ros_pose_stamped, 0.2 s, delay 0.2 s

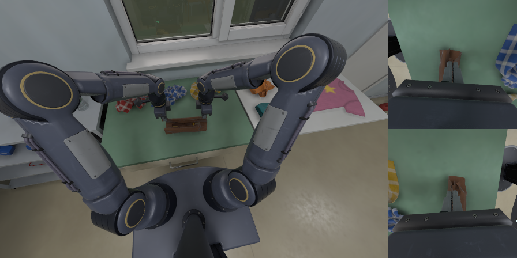R 434 -140 855, 0 0 -100, -100 7 0, 2. L 451 71 862, 0 0 -100, 100 -7 0, 2. Base. Head -10 60. Camera 38 -12 1432, 49 -9 -87, -18 -98 0
right_pose: {position: {x: 0.4342, y: -0.1397, z: 0.8554}, orientation: {x: 0.681, y: -0.732, z: 0.000, w: 0.001}}
right_gripper: {position: 0.0018}
left_pose: {position: {x: 0.4511, y: 0.0715, z: 0.8616}, orientation: {x: -0.732, y: -0.681, z: 0.002, w: 0.001}}
left_gripper: {position: 0.0021}
base: {forward: 0.0000, left: 0.0000, turn_left: 0.000}
head: {pan: -0.178, tilt: 1.051}

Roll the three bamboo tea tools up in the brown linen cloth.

right_pose: {position: {x: 0.4402, y: -0.1408, z: 0.8586}, orientation: {x: 0.681, y: -0.732, z: 0.000, w: 0.001}}
right_gripper: {position: 0.0030}
left_pose: {position: {x: 0.4572, y: 0.0714, z: 0.8649}, orientation: {x: -0.732, y: -0.681, z: 0.002, w: 0.001}}
left_gripper: {position: 0.0030}
base: {forward: 0.0000, left: -0.0001, turn_left: 0.000}
